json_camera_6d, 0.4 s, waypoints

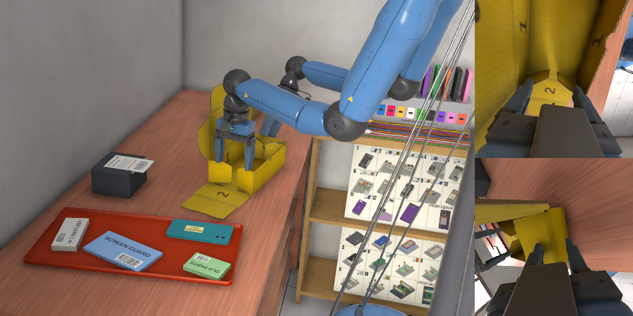R 93 -75 1666, -41 91 -1, 38 18 91, 46. L -9 9 1487, -4 90 43, 88 23 -41, 80. Base. Camera 725, 4 -90 -43
{"right": {"position": [0.093, -0.075, 1.666], "rotation": [-0.830, -0.369, 0.419, 0.378, 0.181, 0.908], "gripper": 0.046}, "left": {"position": [-0.009, 0.009, 1.487], "rotation": [0.472, -0.358, 0.806, 0.880, 0.235, -0.412], "gripper": 0.080}, "base": [0.000, 0.000, 0.000]}

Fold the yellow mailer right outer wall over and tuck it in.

{"right": {"position": [0.078, -0.060, 1.667], "rotation": [-0.814, -0.480, 0.327, 0.452, -0.169, 0.876], "gripper": 0.047}, "left": {"position": [-0.007, 0.019, 1.490], "rotation": [0.473, -0.360, 0.804, 0.880, 0.233, -0.413], "gripper": 0.081}, "base": [0.000, 0.000, 0.000]}
